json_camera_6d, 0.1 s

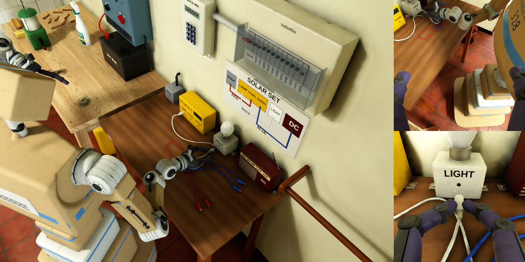R 54 95 1390, 76 -26 60, 61 59 -52, 4, tips 0 -11 145, 0 10 146. L -569 -158 1202, 71 68 18, -39 59 -70, 126, tips 0 75 146, 0 -74 147. Base. Camera 1140, 0 -67 -75
{"right": {"position": [0.054, 0.095, 1.390], "rotation": [0.217, -0.762, -0.610, 0.613, 0.593, -0.523], "gripper": 0.004, "thumb": [0.000, -0.011, 0.145], "index": [0.000, 0.010, 0.146]}, "left": {"position": [-0.569, -0.158, 1.202], "rotation": [0.589, -0.422, -0.690, -0.394, 0.595, -0.700], "gripper": 0.126, "thumb": [0.000, 0.075, 0.146], "index": [0.000, -0.074, 0.147]}, "base": [0.000, 0.000, 0.000]}

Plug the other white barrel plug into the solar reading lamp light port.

{"right": {"position": [0.055, 0.094, 1.393], "rotation": [0.216, -0.762, -0.610, 0.614, 0.592, -0.523], "gripper": 0.000, "thumb": [0.000, 0.009, 0.135], "index": [0.000, -0.023, 0.125]}, "left": {"position": [-0.569, -0.158, 1.202], "rotation": [0.588, -0.421, -0.690, -0.395, 0.595, -0.700], "gripper": 0.126, "thumb": [0.000, 0.075, 0.146], "index": [0.000, -0.074, 0.147]}, "base": [0.000, 0.000, 0.000]}
